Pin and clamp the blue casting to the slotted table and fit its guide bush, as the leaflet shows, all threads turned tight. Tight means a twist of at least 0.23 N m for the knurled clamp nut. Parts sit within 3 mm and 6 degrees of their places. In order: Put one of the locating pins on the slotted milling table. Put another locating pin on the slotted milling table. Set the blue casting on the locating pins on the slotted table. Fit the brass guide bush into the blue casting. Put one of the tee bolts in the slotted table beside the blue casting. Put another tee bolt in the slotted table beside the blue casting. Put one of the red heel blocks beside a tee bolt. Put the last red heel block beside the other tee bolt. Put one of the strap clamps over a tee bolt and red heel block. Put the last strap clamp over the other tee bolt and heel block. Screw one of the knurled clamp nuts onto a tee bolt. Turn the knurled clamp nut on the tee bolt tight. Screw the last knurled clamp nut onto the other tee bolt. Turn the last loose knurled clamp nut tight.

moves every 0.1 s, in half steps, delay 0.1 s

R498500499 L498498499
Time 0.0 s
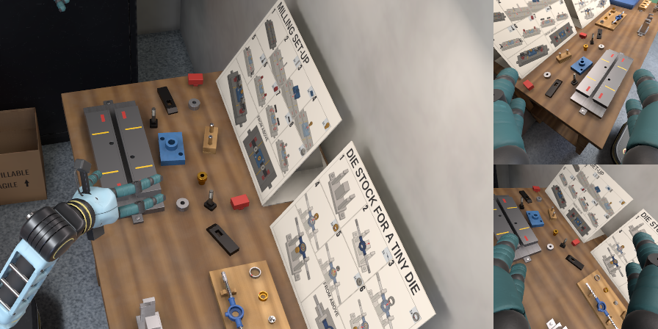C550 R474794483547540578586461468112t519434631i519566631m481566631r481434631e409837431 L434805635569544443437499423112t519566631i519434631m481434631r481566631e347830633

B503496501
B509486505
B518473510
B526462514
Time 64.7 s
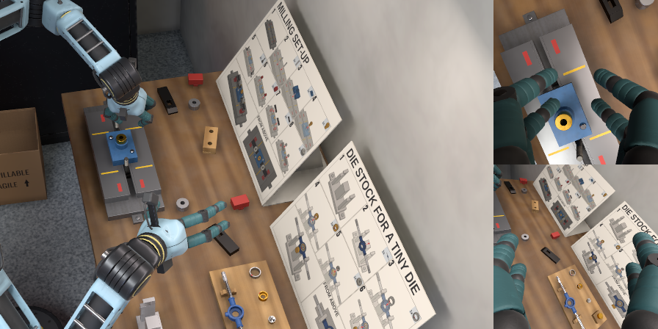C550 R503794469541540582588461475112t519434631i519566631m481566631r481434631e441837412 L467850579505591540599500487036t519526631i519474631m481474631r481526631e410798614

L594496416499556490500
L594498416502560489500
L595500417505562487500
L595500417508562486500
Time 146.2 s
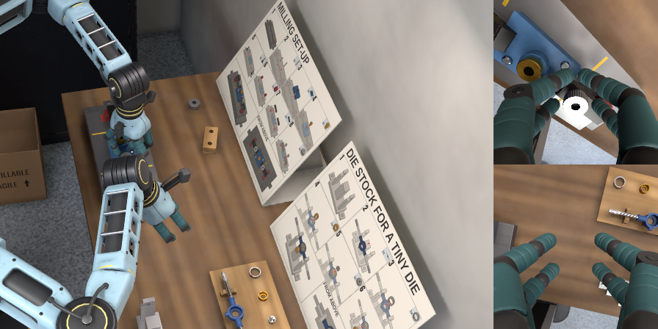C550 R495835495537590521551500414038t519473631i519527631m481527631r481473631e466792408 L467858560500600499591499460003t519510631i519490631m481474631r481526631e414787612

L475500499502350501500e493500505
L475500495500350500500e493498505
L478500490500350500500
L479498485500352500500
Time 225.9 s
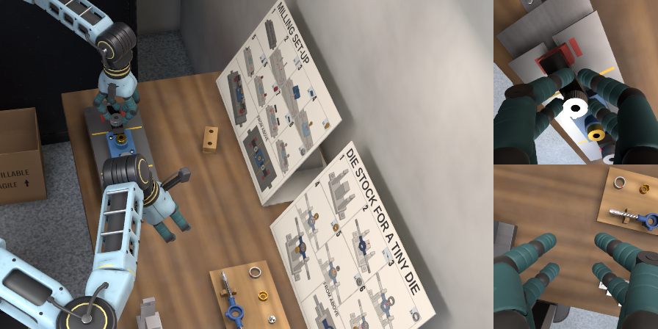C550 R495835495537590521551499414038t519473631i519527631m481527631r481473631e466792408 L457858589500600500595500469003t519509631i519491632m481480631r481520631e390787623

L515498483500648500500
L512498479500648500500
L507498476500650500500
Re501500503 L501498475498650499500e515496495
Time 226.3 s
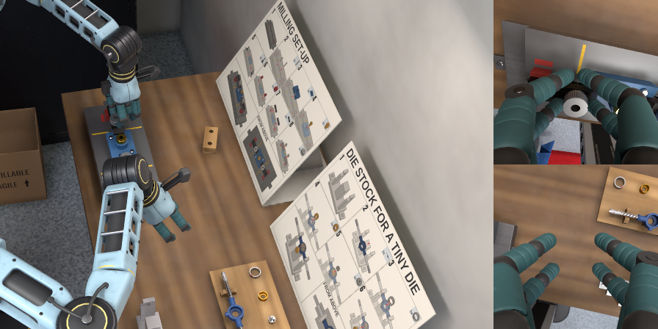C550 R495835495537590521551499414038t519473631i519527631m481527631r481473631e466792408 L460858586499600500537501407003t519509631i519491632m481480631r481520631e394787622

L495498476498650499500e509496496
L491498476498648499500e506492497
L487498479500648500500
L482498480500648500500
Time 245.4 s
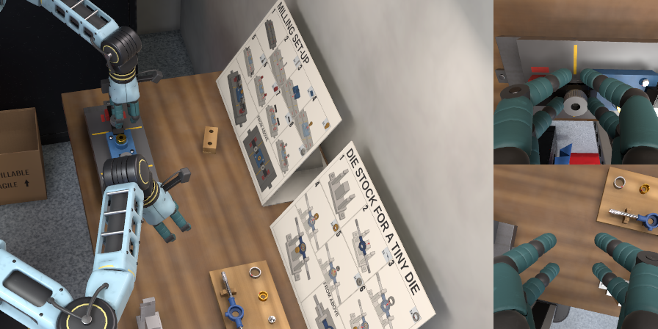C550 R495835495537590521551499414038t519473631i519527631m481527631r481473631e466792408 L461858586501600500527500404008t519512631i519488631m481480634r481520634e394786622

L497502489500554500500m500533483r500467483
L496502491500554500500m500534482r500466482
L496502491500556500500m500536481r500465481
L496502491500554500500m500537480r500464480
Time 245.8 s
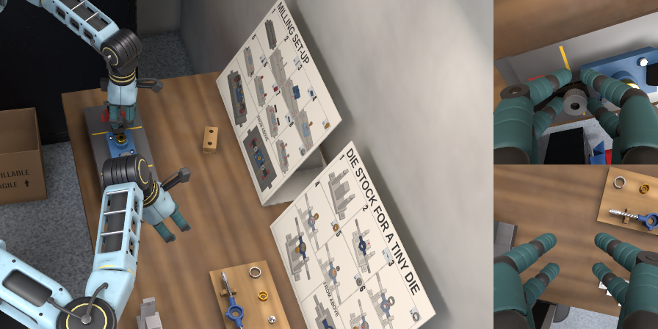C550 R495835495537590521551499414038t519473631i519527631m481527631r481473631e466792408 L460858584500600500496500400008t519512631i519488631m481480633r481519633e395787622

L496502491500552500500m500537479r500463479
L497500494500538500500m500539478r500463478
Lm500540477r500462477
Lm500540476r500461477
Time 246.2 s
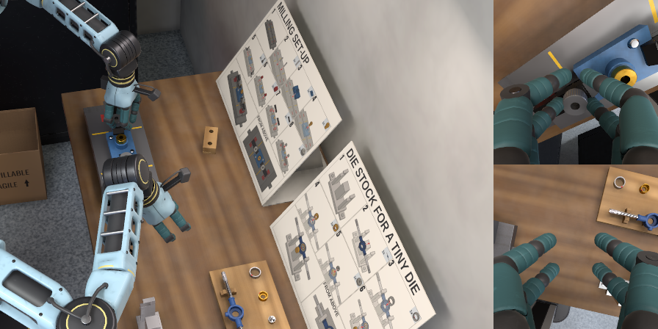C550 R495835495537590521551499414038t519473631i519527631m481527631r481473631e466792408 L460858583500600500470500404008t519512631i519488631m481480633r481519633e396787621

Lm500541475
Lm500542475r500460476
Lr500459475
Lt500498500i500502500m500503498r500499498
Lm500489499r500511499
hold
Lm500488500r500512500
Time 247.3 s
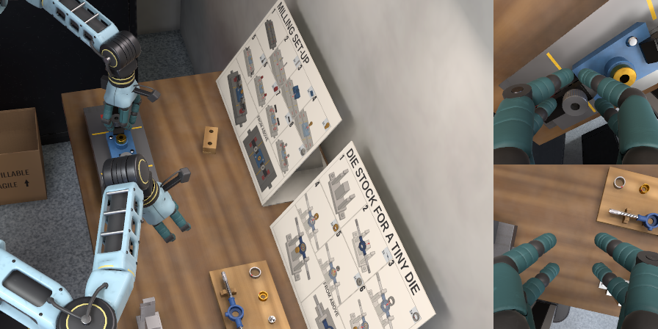C550 R495835495537590521551499414038t519473631i519527631m481527631r481473631e466792408 L460858583500600500468500405004t519510631i519490631m481471632r481529632e396787621

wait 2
L498476499t500511500i500488500m500505500r500495500
L498454499502496497500t500524500i500476500m500493500r500507500
L498430499504480486500t500524500i500475500m500489500r500511500e478472506
L496420500506458474500r500511500e462474510
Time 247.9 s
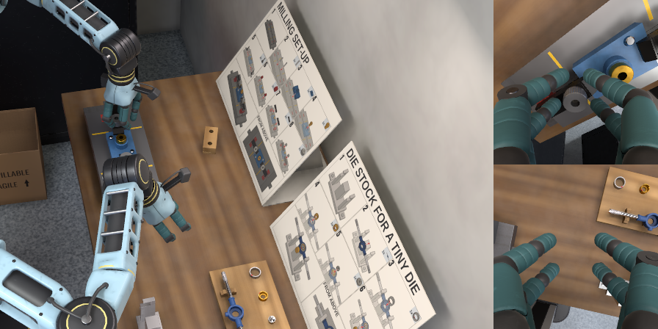C550 R495835495537590521551499414038t519473631i519527631m481527631r481473631e466792408 L460855583501600500469500405022t519519631i519482631m481475632r481525631e395786622

L496420502508442463500t500507500
L499426506505434456500
L506436513500434456500
L513448521497440459500
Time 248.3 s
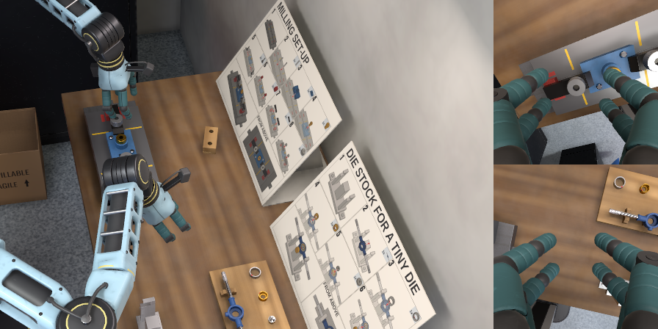C550 R495835495537590521551499414038t519473631i519527631m481527631r481473631e466792408 L460842584519598507498507400055t519536631i519465631m481464631r481535631e387782624

L521466531496450463500
L524484535497462470500
L517496526498478483500
hold
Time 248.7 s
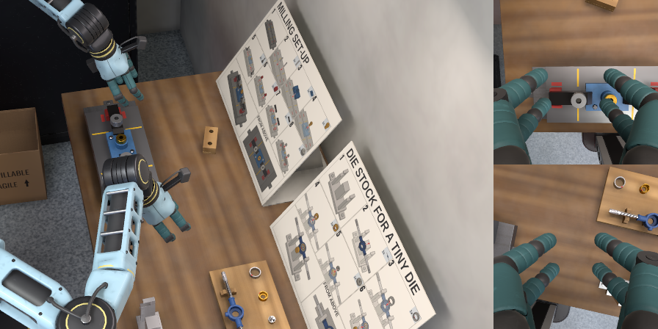C550 R495835495537590521551499414038t519473631i519527631m481527631r481473631e466792408 L464835589537592513530501405056t519536631i519464631m481464631r481535631e381783625

hold
L500498500501498498500
hold
hold
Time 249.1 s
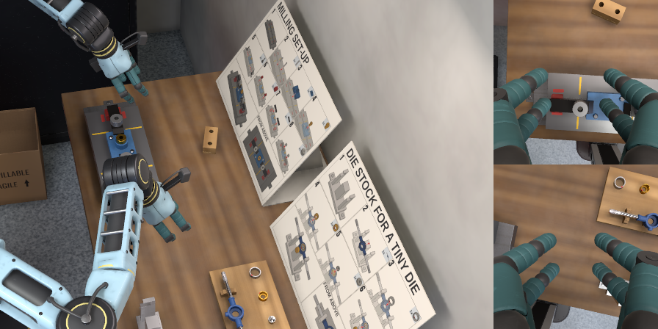C550 R495835495537590521551499414038t519473631i519527631m481527631r481473631e466792408 L466835590539591515535500406056t519536631i519464631m481464631r481535631e380783625

hold
hold
hold
hold
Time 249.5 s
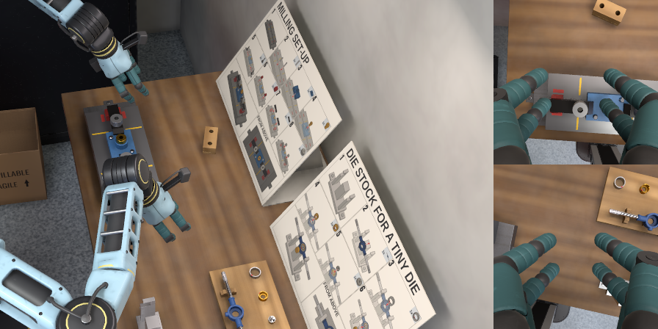C550 R495835495537590521551499414038t519473631i519527631m481527631r481473631e466792408 L466835591540590515535500406056t519536631i519464631m481464631r481535631e380783625

hold
hold
hold
hold
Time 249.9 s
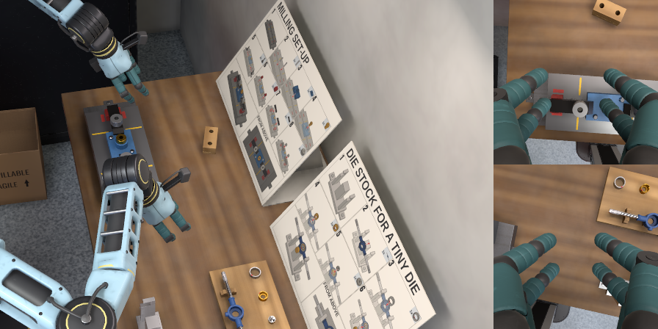C550 R495835495537590521551499414038t519473631i519527631m481527631r481473631e466792408 L466835591540591515535500406056t519536631i519464631m481464631r481535631e380783625

done
